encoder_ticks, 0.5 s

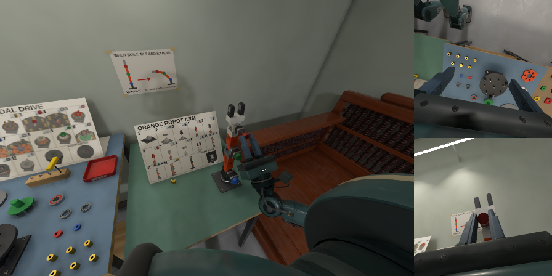R joints -21 53 -21 126 -111 -61 -47, 389 -287 341, 77 0 64, 0 -100 0, 21. L joints 32 116 -17 127 118 -90 26, 274 393 379, 0 0 -100, 0 100 0, 110. Torso joints 382. Base. Head -22 38. Camera 109 -32 622, 73 -29 -62, -37 -93 0
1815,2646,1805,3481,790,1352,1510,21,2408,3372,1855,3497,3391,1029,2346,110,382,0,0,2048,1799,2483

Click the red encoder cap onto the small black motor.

1840,2636,1801,3462,795,1366,1516,0,2408,3372,1856,3496,3391,1029,2346,110,382,0,0,2048,1799,2483
